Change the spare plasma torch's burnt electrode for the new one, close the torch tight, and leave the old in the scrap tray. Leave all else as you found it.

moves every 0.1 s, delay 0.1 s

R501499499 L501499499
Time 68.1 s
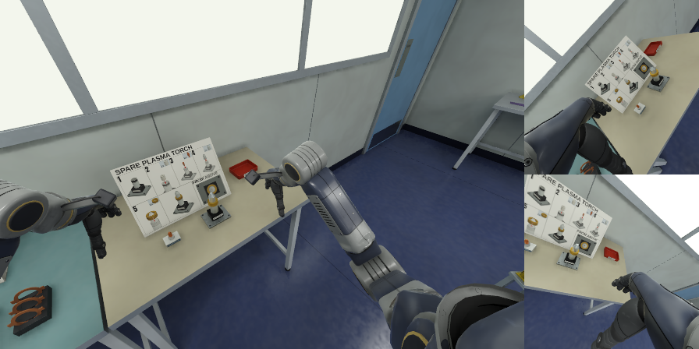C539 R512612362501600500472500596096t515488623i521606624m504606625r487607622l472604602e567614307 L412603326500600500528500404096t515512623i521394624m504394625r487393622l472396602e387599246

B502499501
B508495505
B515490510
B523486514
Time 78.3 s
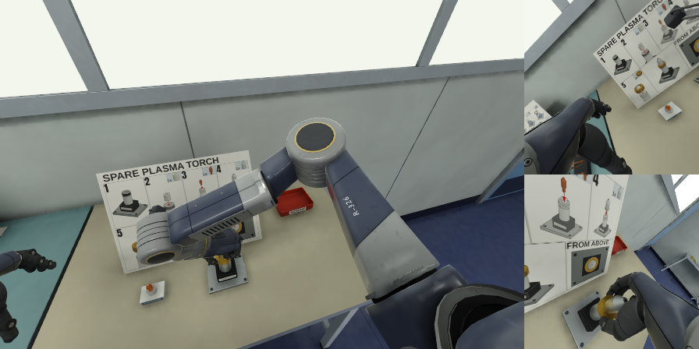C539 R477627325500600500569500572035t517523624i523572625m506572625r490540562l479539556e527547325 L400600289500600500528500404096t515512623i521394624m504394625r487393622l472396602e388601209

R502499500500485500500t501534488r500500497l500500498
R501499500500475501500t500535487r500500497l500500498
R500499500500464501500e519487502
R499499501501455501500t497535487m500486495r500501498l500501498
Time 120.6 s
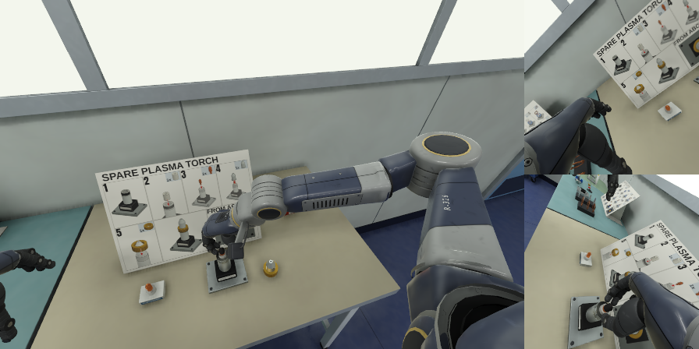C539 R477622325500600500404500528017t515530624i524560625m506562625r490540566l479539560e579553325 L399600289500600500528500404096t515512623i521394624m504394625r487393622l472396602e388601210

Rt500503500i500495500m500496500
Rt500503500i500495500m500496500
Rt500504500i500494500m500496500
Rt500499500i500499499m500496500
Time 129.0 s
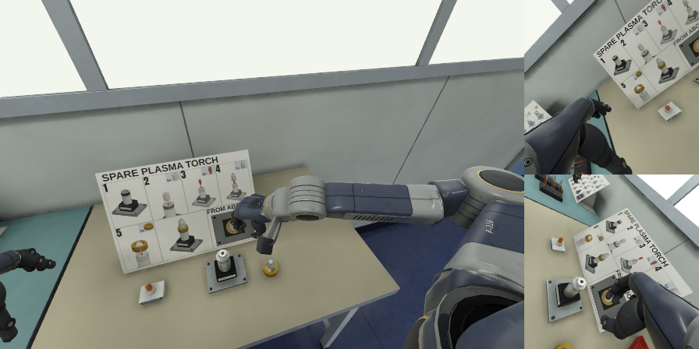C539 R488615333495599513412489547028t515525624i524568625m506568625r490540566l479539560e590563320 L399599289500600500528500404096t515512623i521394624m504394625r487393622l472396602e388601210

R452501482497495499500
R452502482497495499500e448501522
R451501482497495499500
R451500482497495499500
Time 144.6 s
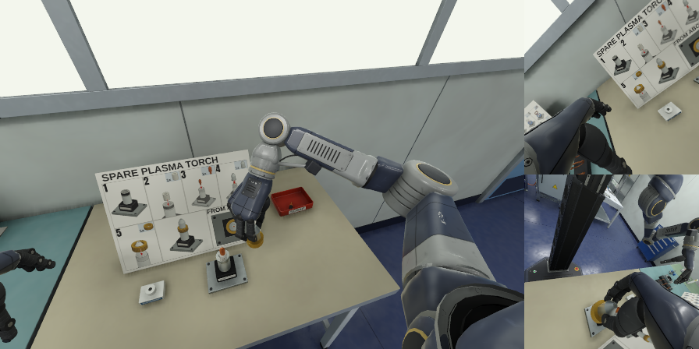C539 R493602326500600500455500410019t514528624i524562626m506562626r490543556l478542551e568567328 L399600289500600500528500404096t515512623i521394624m504394625r487393622l472396602e388601210

R460504496501486501500
R474514496501486501500
R487520498500487500500
R496521499500489500500
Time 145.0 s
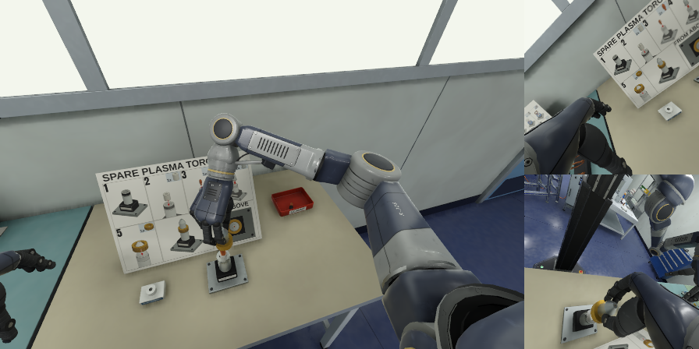C539 R477608325500600500478500402019t514528624i524562626m506562626r490543556l478542551e551568331 L400600289500600500528500404096t515512623i521394624m504394625r487393622l472396602e388601210

R501519499501491501500
R502516499501493501500
R502511499500495500500
Re498498500
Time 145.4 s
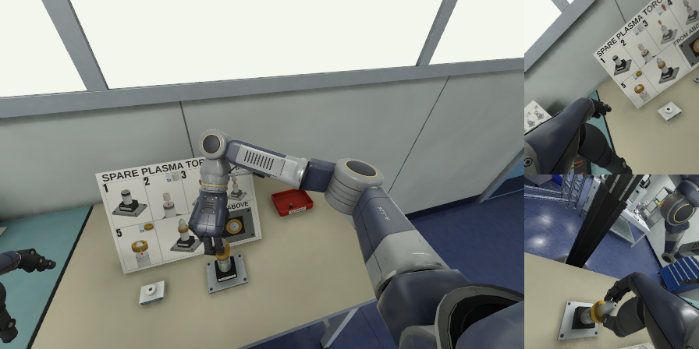C539 R477615325500600500489500401019t514528624i524562626m506562626r490543556l478542551e548572330 L400600289500600500528500404096t515512623i521394624m504394625r487393622l472396602e388601210

hold
R501498500t504523492
hold
hold
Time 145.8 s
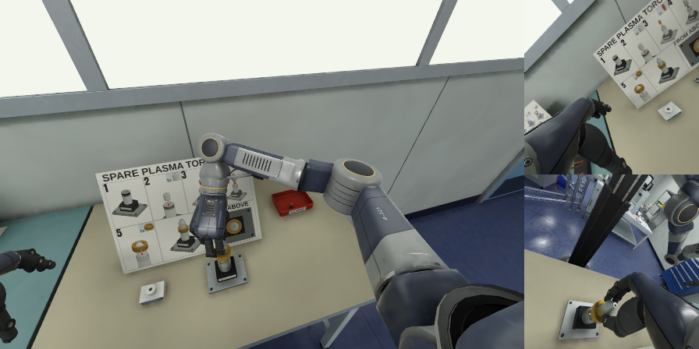C539 R477615325500600500490500401019t515529624i524562626m506562626r490543556l478542551e548571330 L399600289500600500528500404096t515512623i521394624m504394625r487393622l472396602e388602210

hold
hold
R502499499
hold
hold
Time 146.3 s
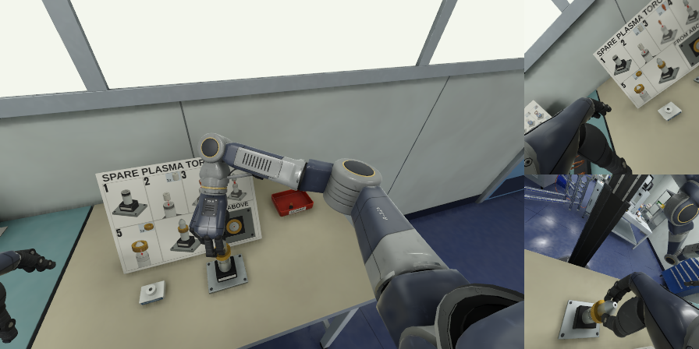C539 R477615325500600500490500401019t515529624i524562626m506562626r490543556l478542551e548571330 L399600289500600500528500404096t515512623i521394624m504394625r487393622l472396602e388602210

hold
R502500498502500502500
R504501496506500504500
R505501495508500506500
R505501495509500507500
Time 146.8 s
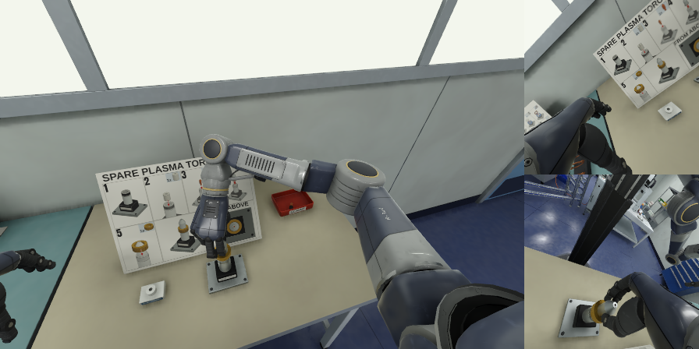C539 R478616324496600506490505401019t515529624i524562626m506562626r490543556l478542551e553571330 L400600289500600500528500404096t515512623i521394624m504394625r487393622l472396602e388602210

R503502496507499506500
R502503497
R501503499
R501503500
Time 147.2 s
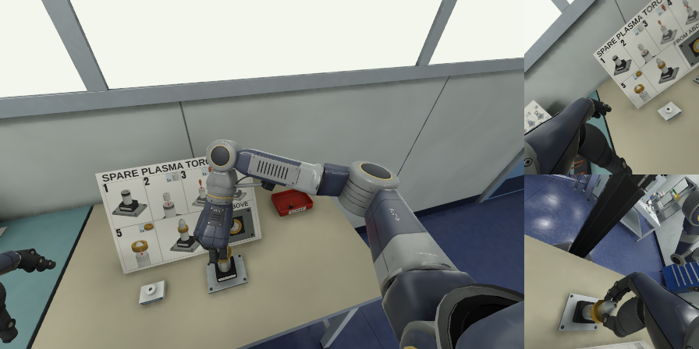C539 R478618323489599513490512401019t515529624i524562626m506562626r490543556l478542551e556572330 L399600289500600500528500404096t515512623i521394624m504394625r487393622l472396602e388602210

R501502500
R501501500
R500500501t504522493i497486495
R500499502
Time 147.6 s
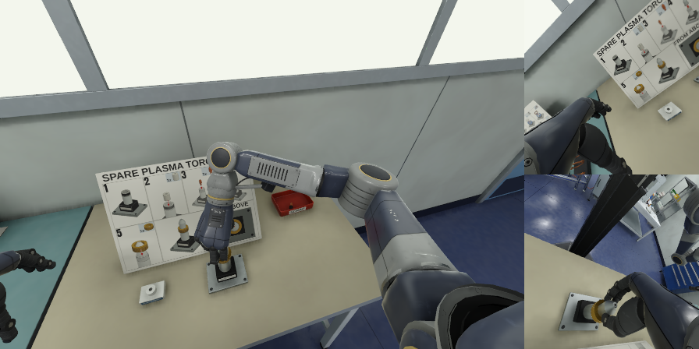C539 R478619324489599513490512401019t515529624i524562626m506562626r490543556l478542551e556573330 L399600289500600500528500404096t515512623i521394624m504394625r487393622l472396602e388602210

R499500503497500498500
R499501504492501496500
R499502503490501496500
R500503502490500496500e486502500
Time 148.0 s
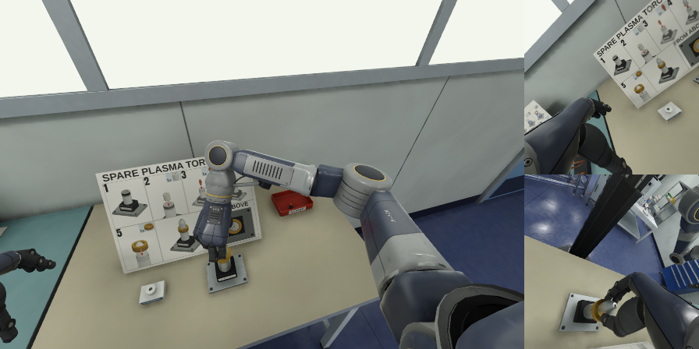C539 R477619325493600505490504401019t516529624i524562626m506562626r490543556l478542551e552574330 L399600289500600500528500404096t515512623i521394624m504394625r487393622l472396602e388602210

R501503502492500496500
hold
Rt502522493i498486495
hold
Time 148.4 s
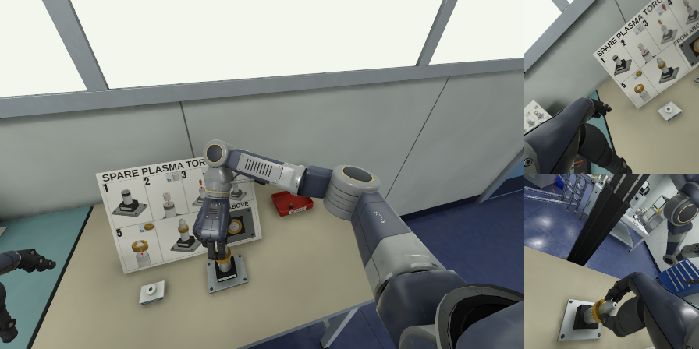C539 R477620325498600496490495401019t516528624i524562626m506562626r490543556l478542551e549574330 L400600289500600500528500404096t515512623i521394624m504394625r487393622l472396602e388602210

hold
R501501499t501511497i499493498m500495498
Rt501500500i499500500m500499500
Rt501499500i500502500m500501500
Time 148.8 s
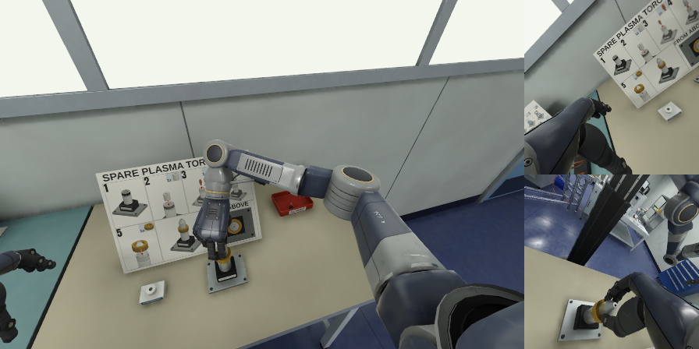C539 R477620325498600496490496401020t515528624i524563626m506563626r490543556l478542551e549574330 L400600289500600500528500404096t515512623i521394624m504394625r487393622l472396602e388602210

R502500500t501497500i500503500m500502500
Rt500497500i500503500m500503500
Rt500493500i499509500m500508500r500499502l500499501
Rt500489500i499513499m500515499r500497503l500499503
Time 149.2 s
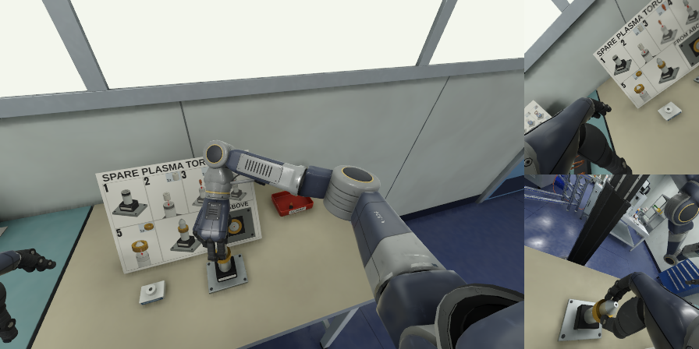C539 R478620325498600496490496401027t516525625i524566626m506566626r490542556l478542551e549574330 L400600289500600500528500404096t515512623i521394624m504394625r487393622l472396602e388601210

Rt500493500i500510499m500512499r500498506l500499503
Rm500505500r500499504l501499506
Ri500501500r500500503
R501500499501496500500m500499500r500500502l501499504
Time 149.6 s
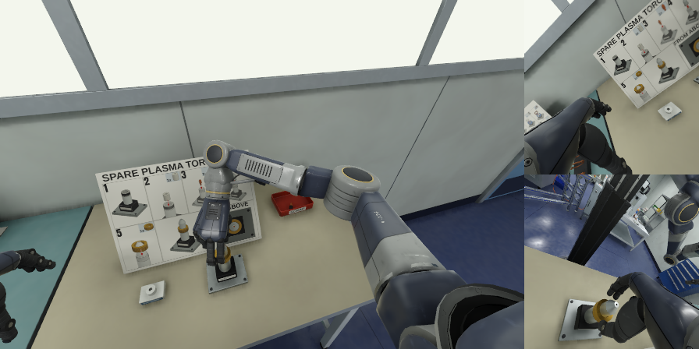C539 R477620325498600496490496401047t515516625i524578625m506578626r490540562l479540557e549574330 L399600289500600500528500404096t515512623i521394624m504394625r487393622l472396602e388601210

R500501498502490499500r500500502
R500503498503487499500r500500502
R500506499503488499500r500500502
R501509499502491499500
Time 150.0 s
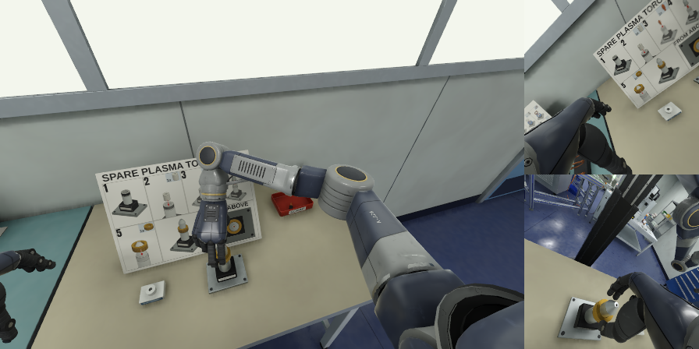C539 R477622325499600499504499400047t515516625i523578625m506578625r490540564l479539559e544574330 L400600289500600500528500404096t515512623i521394624m504394625r487393622l472396602e388602210

R501512499e495501499
R502511499
R501505499r500500501
hold
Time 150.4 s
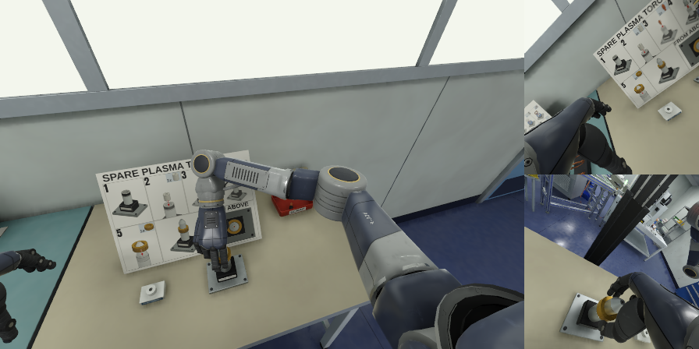C539 R477626325500600500510500401047t515516625i523578625m506578625r490540565l479539559e543575329 L400600289500600500528500404096t515512623i521394624m504394625r487393622l472396602e388602210

hold
Rt500504500i500496500m500495500
R502499499500501501500t500512500i500488500m500488500
R502499499500502501500t500502500i500497500m500497500
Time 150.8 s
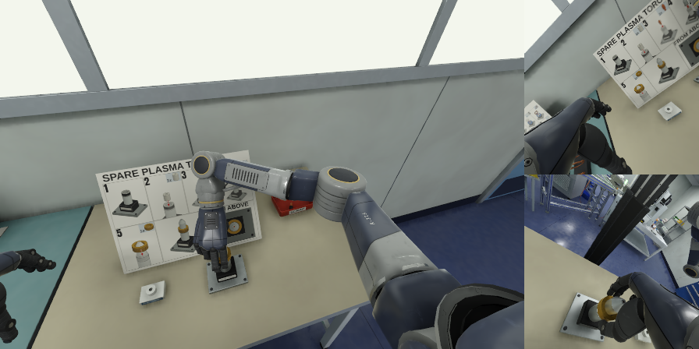C539 R477626325500600500509500400038t515520625i523573626m506572626r490540566l479539559e543575329 L400600289500600500528500404096t515512623i521394624m504394625r487393622l472396602e388602210

R501500499500502500500t500505499i500500499m500500499r500501499
R501500500500503500500t501512497i500498499m500498498r500500497l500500498
R501500499500508500500t502516497i499495499m500495498
R502499499500525500500i499494499m500494498r500500497l501500497
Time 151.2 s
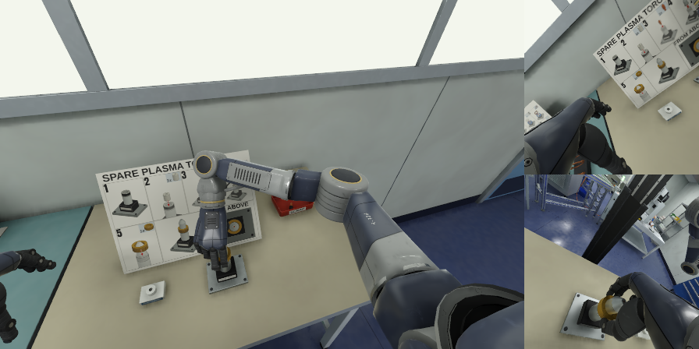C539 R477626325500600500498500400036t515521624i523573625m507572625r490540563l479539557e545575329 L400600289500600500528500404096t515512623i521394624m504394625r487393622l472396602e388602209

R502499499500543500500t502516497i499492499m499492498r500500497e541509499
R502499499500551500500r500500497l501501498
R502499499500553500500r500500497l500500498e550507492
R501499500500553501500r500500497l500500498
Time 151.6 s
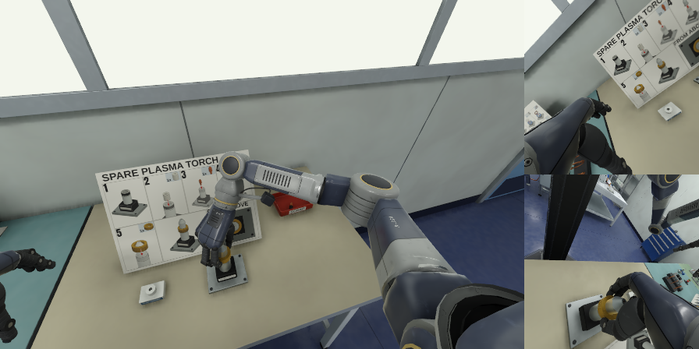C539 R477626325501600501429501429036t514522624i523573625m506572625r490540560l479539554e564579328 L399600289500600500528500404096t515512623i521394624m504394625r487393622l472396602e388601210

R501499500500552501500l500500498e543499488
R501499500500548501500r500501498l500501498
R501499500500543501500
R501499499500540501500
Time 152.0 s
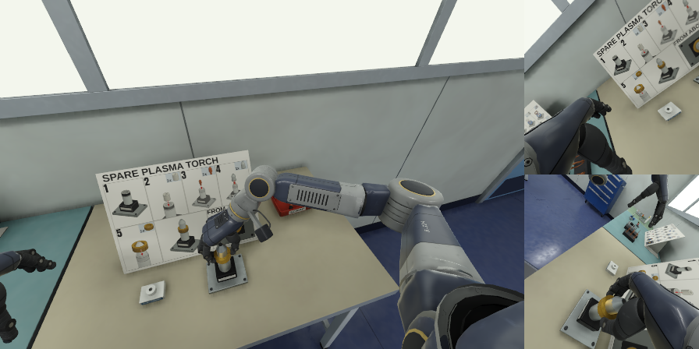C539 R477627325500600501400500492036t515522624i524573626m506572625r490541558l479540552e579577324 L399600289500600500528500404096t515512623i521394624m504394625r487393622l472396602e388602210

R501499499499538500500r499501499l500501499
R501500499499537500500e499497501
R501500499500539500500
R501500499500541500500r500501499l500501499
